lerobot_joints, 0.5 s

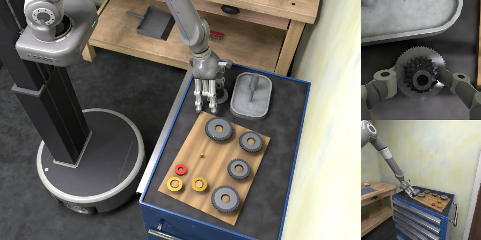R joints -23 42 -19 112 25 9 84, 655 31 34, 37 -10 -92, -21 -98 1, 43, tips 0 -34 175, 30 95 176, 0 32 178, -30 103 173. Torso joints 924. Base. Camera 739 -867 1210, -13 52 -84, 97 25 0
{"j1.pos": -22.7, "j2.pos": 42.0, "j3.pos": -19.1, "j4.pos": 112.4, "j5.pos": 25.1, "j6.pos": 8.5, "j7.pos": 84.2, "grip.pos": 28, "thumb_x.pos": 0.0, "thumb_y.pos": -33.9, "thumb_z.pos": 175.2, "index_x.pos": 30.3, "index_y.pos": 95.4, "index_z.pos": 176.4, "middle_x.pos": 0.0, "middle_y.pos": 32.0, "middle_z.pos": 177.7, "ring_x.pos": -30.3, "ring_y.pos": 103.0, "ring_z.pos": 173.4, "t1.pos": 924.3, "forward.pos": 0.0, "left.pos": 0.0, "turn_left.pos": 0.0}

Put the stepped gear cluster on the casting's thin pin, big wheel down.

{"j1.pos": -24.1, "j2.pos": 41.1, "j3.pos": -20.6, "j4.pos": 112.6, "j5.pos": 24.6, "j6.pos": 10.2, "j7.pos": 84.1, "grip.pos": 18, "thumb_x.pos": 0.0, "thumb_y.pos": -10.9, "thumb_z.pos": 167.8, "index_x.pos": 30.3, "index_y.pos": 95.7, "index_z.pos": 176.2, "middle_x.pos": 0.0, "middle_y.pos": -3.0, "middle_z.pos": 164.1, "ring_x.pos": -30.3, "ring_y.pos": 108.0, "ring_z.pos": 169.9, "t1.pos": 924.1, "forward.pos": -0.1, "left.pos": 0.0, "turn_left.pos": 0.0}
